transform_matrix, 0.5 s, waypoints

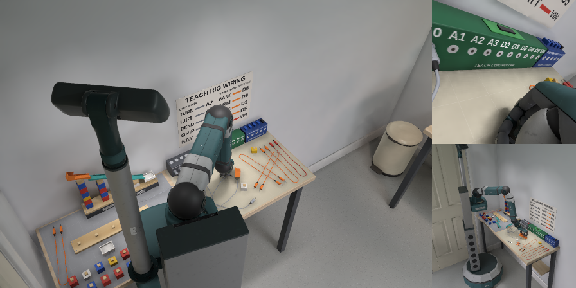R 509 -308 -3, 9 9 -99, 69 -72 0, 0, tips 18 38 105, 19 51 107, 6 43 72. Base. Camera -613 160 1449, 66 -24 -71, -34 -94 1
matrix: 0.714 0.695 0.088 0.509 0.689 -0.719 0.086 -0.308 0.123 -0.001 -0.992 -0.003; gripper: 0.000; thumb: 0.018 0.038 0.105; index: 0.019 0.051 0.107; middle: 0.006 0.043 0.072
base: 0.000 0.000 0.000

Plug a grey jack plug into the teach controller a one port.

matrix: 0.685 0.724 0.086 0.529 0.718 -0.690 0.091 -0.294 0.125 0.000 -0.992 -0.004; thumb: 0.020 0.053 0.097; index: 0.022 0.037 0.098; middle: 0.006 0.043 0.066
